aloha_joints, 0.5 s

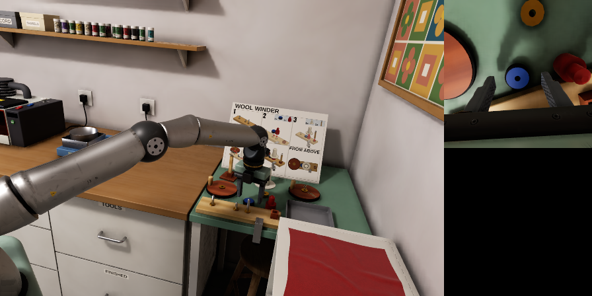R joints 3 66 -5 36 7 74 -25, 775 -58 815, 7 2 -100, 31 -95 0, 66. Torso joints 413. Base. Camera 77 -615 1338, 65 67 -37, 74 -67 8
[0.060, 1.161, -0.094, 0.634, 0.121, 1.284, -0.442, 0.60, 0.413, 0.000, 0.000, 0.000]

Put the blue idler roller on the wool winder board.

[0.058, 1.179, -0.092, 0.651, 0.121, 1.247, -0.443, 0.60, 0.413, 0.000, 0.000, 0.000]
